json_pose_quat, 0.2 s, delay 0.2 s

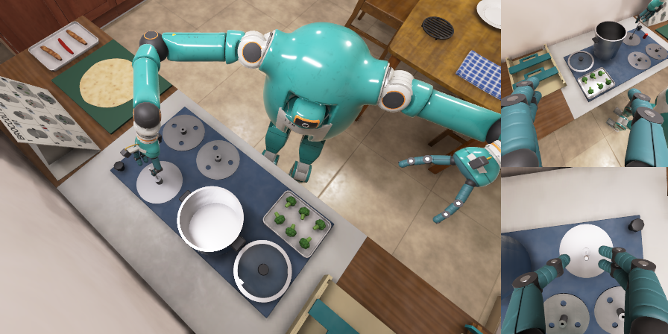R 489 -447 170, 30 -14 -94, -42 -91 0, 42, tips 0 -30 146, 12 29 147, -12 29 147. L 386 311 421, 48 -56 -67, -78 -62 -3, 126, tips 0 75 145, 12 -74 147, -12 -74 147. Base. Camera 731 -32 1028, -39 -10 -92, -33 94 4
{"right": {"position": [0.489, -0.447, 0.170], "rotation": [0.036, 0.962, -0.214, 0.166], "gripper": 0.042, "thumb": [0.000, -0.030, 0.146], "index": [0.012, 0.029, 0.147], "middle": [-0.012, 0.029, 0.147]}, "left": {"position": [0.386, 0.311, 0.421], "rotation": [0.162, 0.821, -0.402, 0.371], "gripper": 0.126, "thumb": [0.000, 0.075, 0.145], "index": [0.012, -0.074, 0.147], "middle": [-0.012, -0.074, 0.147]}, "base": [0.000, 0.000, 0.000]}

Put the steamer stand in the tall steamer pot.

{"right": {"position": [0.491, -0.449, 0.120]}}
